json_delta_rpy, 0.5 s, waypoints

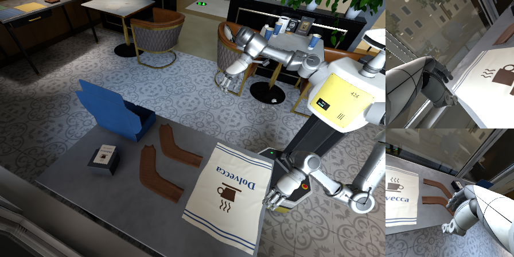R 585 -313 374, 0 0 -100, 100 0 0, 44, tips 14 21 134, 25 81 135, 6 81 135, -11 82 131. L 682 178 148, 33 13 -93, -92 -16 -35, 45, tips 14 -20 134, 25 -81 136, 6 -81 135, -11 -82 131. Base. Camera 1164 236 947, -37 -54 -76, -87 50 6

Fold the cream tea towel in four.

{"right": {"position": {"x": 0.8, "y": 5.9, "z": -3.6}, "rotation": {"roll": 2.0, "pitch": 0.5, "yaw": -0.7}, "thumb": {"thumb_x": -0.1, "thumb_y": -0.7, "thumb_z": 0.3}, "index": {"index_x": 0.0, "index_y": 0.7, "index_z": 0.0}, "middle": {"middle_x": 0.0, "middle_y": -0.1, "middle_z": -0.1}, "ring": {"ring_x": 0.0, "ring_y": -0.2, "ring_z": 0.0}}, "left": {"position": {"x": -29.6, "y": -40.7, "z": -44.7}, "rotation": {"roll": -14.3, "pitch": 17.9, "yaw": 6.6}, "thumb": {"thumb_x": -0.2, "thumb_y": -0.6, "thumb_z": 0.1}, "index": {"index_x": 0.0, "index_y": 0.5, "index_z": -0.6}, "middle": {"middle_x": 0.0, "middle_y": 0.4, "middle_z": -0.3}, "ring": {"ring_x": 0.0, "ring_y": 0.1, "ring_z": 0.0}}, "base": {"forward": -0.1, "left": 0.2, "turn_left": 0.0}}
